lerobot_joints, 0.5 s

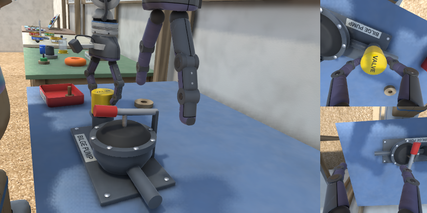R joints 150 28 -117 113 -73 46 80, 334 -227 221, 0 0 -100, 0 100 0, 126, tips 0 -74 146, 0 74 147. L joints 126 5 -103 109 -70 28 134, 321 77 113, -1 0 -100, -48 88 0, 57, tips 0 37 146, 0 -37 146. Torso joints 414. Base. Camera 210 -495 305, 40 85 -34, 91 -39 10
{"right_j1.pos": 149.8, "right_j2.pos": 27.8, "right_j3.pos": -117.1, "right_j4.pos": 113.2, "right_j5.pos": -73.2, "right_j6.pos": 46.1, "right_j7.pos": 80.1, "right_grip.pos": 100, "right_thumb_x.pos": 0.0, "right_thumb_y.pos": -74.4, "right_thumb_z.pos": 146.1, "right_index_x.pos": 0.0, "right_index_y.pos": 73.7, "right_index_z.pos": 146.7, "left_j1.pos": 125.5, "left_j2.pos": 5.5, "left_j3.pos": -102.8, "left_j4.pos": 109.2, "left_j5.pos": -69.7, "left_j6.pos": 27.7, "left_j7.pos": 133.8, "left_grip.pos": 45, "left_thumb_x.pos": 0.0, "left_thumb_y.pos": 36.9, "left_thumb_z.pos": 146.2, "left_index_x.pos": 0.0, "left_index_y.pos": -36.5, "left_index_z.pos": 146.2, "t1.pos": 414.0, "forward.pos": 0.0, "left.pos": 0.0, "turn_left.pos": 0.0}

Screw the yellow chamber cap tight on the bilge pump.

{"right_j1.pos": 149.8, "right_j2.pos": 27.8, "right_j3.pos": -117.1, "right_j4.pos": 113.2, "right_j5.pos": -73.2, "right_j6.pos": 46.1, "right_j7.pos": 80.1, "right_grip.pos": 100, "right_thumb_x.pos": 0.0, "right_thumb_y.pos": -74.4, "right_thumb_z.pos": 146.1, "right_index_x.pos": 0.0, "right_index_y.pos": 73.6, "right_index_z.pos": 146.7, "left_j1.pos": 126.5, "left_j2.pos": 5.1, "left_j3.pos": -104.0, "left_j4.pos": 109.2, "left_j5.pos": -68.3, "left_j6.pos": 28.4, "left_j7.pos": 117.5, "left_grip.pos": 28, "left_thumb_x.pos": 0.0, "left_thumb_y.pos": -2.6, "left_thumb_z.pos": 131.2, "left_index_x.pos": 0.0, "left_index_y.pos": 16.2, "left_index_z.pos": 121.3, "t1.pos": 414.0, "forward.pos": -0.1, "left.pos": 0.1, "turn_left.pos": 0.0}
